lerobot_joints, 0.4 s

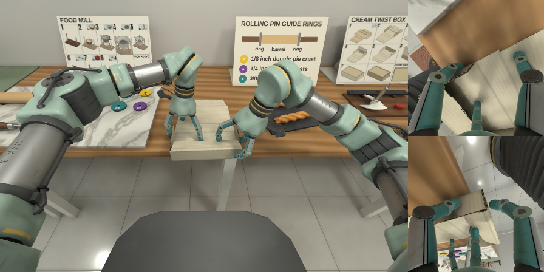R joints 71 34 -59 110 -134 119 78, 481 -97 39, 0 31 -95, -67 70 23, 69, tips 0 -42 146, 31 18 146, -44 23 146. L joints 91 14 -91 74 -133 125 18, 562 83 23, -9 15 -98, 100 2 -9, 118, tips 0 81 147, 31 -18 152, -73 -38 147. Torso joints 247. Base. Head 0 46. Camera 123 -1 465, 68 0 -73, 0 -100 0
{"right_j1.pos": 70.9, "right_j2.pos": 34.1, "right_j3.pos": -59.1, "right_j4.pos": 109.8, "right_j5.pos": -133.7, "right_j6.pos": 118.6, "right_j7.pos": 78.5, "right_grip.pos": 49, "right_thumb_x.pos": 0.0, "right_thumb_y.pos": -42.3, "right_thumb_z.pos": 146.3, "right_index_x.pos": 31.3, "right_index_y.pos": 18.1, "right_index_z.pos": 145.7, "right_middle_x.pos": -44.1, "right_middle_y.pos": 23.1, "right_middle_z.pos": 146.1, "left_j1.pos": 91.5, "left_j2.pos": 13.7, "left_j3.pos": -90.5, "left_j4.pos": 74.0, "left_j5.pos": -132.6, "left_j6.pos": 124.5, "left_j7.pos": 17.6, "left_grip.pos": 83, "left_thumb_x.pos": 0.0, "left_thumb_y.pos": 81.5, "left_thumb_z.pos": 147.2, "left_index_x.pos": 31.3, "left_index_y.pos": -18.0, "left_index_z.pos": 152.2, "left_middle_x.pos": -73.5, "left_middle_y.pos": -38.4, "left_middle_z.pos": 146.8, "t1.pos": 247.4, "forward.pos": 0.0, "left.pos": 0.0, "turn_left.pos": 0.0, "pan.pos": -0.1, "tilt.pos": 45.8}

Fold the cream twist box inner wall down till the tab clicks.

{"right_j1.pos": 71.9, "right_j2.pos": 33.9, "right_j3.pos": -60.1, "right_j4.pos": 107.5, "right_j5.pos": -133.3, "right_j6.pos": 122.4, "right_j7.pos": 82.6, "right_grip.pos": 38, "right_thumb_x.pos": 0.0, "right_thumb_y.pos": -35.1, "right_thumb_z.pos": 145.3, "right_index_x.pos": 28.2, "right_index_y.pos": 16.0, "right_index_z.pos": 144.7, "right_middle_x.pos": -31.3, "right_middle_y.pos": 18.0, "right_middle_z.pos": 145.1, "left_j1.pos": 91.3, "left_j2.pos": 12.8, "left_j3.pos": -91.8, "left_j4.pos": 73.3, "left_j5.pos": -133.1, "left_j6.pos": 124.8, "left_j7.pos": 17.2, "left_grip.pos": 72, "left_thumb_x.pos": 0.0, "left_thumb_y.pos": 78.2, "left_thumb_z.pos": 148.2, "left_index_x.pos": 27.2, "left_index_y.pos": -15.7, "left_index_z.pos": 151.4, "left_middle_x.pos": -68.0, "left_middle_y.pos": -35.2, "left_middle_z.pos": 149.3, "t1.pos": 247.1, "forward.pos": -0.1, "left.pos": 0.1, "turn_left.pos": 0.0, "pan.pos": -0.1, "tilt.pos": 45.8}
